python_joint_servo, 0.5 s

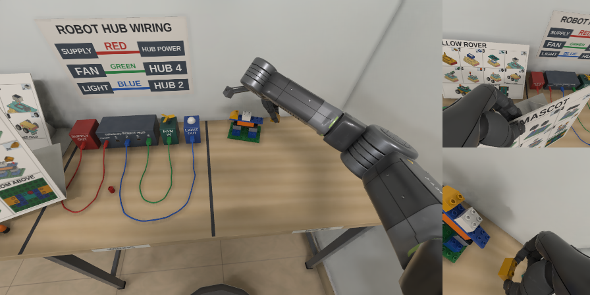R joints 72 29 -62 77 23 -103 47, 604 -287 141, -18 -40 -90, 91 -41 0, 16, tips 16 25 124, 15 66 125, 6 46 63, -10 43 56, -22 42 51. L joints 106 72 -68 44 104 -101 7, 438 578 353, -12 -64 -76, -94 -17 29, 0, tips 15 -40 124, 21 -52 125, 4 -51 124, -13 -49 121, -28 -50 110. Torso joints 284. Base. Head -9 45. Camera 96 -11 573, 66 -11 -74, -16 -99 1
right.servo_j([1.256, 0.498, -1.084, 1.352, 0.395, -1.805, 0.820])
right.gripper.move(0.016)
right.move_thumb(0.016, 0.025, 0.124)
right.move_index(0.015, 0.066, 0.125)
right.move_middle(0.006, 0.046, 0.063)
right.move_ring(-0.010, 0.043, 0.056)
right.move_little(-0.022, 0.042, 0.051)
left.servo_j([1.846, 1.258, -1.179, 0.764, 1.812, -1.769, 0.126])
left.gripper.move(0.000)
left.move_thumb(0.015, -0.040, 0.124)
left.move_index(0.021, -0.052, 0.125)
left.move_middle(0.004, -0.051, 0.124)
left.move_ring(-0.013, -0.049, 0.121)
left.move_little(-0.028, -0.050, 0.110)
torso.move(0.284)
base.move(0.000, 0.000, 0.000)
head.move(-0.158, 0.784)

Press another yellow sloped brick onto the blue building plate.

right.servo_j([1.259, 0.494, -1.084, 1.348, 0.395, -1.806, 0.819])
right.gripper.move(0.001)
right.move_thumb(0.018, 0.043, 0.119)
right.move_index(0.017, 0.049, 0.120)
right.move_middle(0.006, 0.045, 0.063)
right.move_ring(-0.011, 0.044, 0.055)
left.servo_j([1.848, 1.256, -1.180, 0.758, 1.810, -1.772, 0.124])
left.move_thumb(0.019, -0.078, 0.102)
left.move_index(0.019, -0.028, 0.112)
left.move_middle(0.005, -0.042, 0.120)
left.move_ring(-0.011, -0.044, 0.119)
base.move(0.000, 0.000, 0.001)
head.move(-0.157, 0.783)
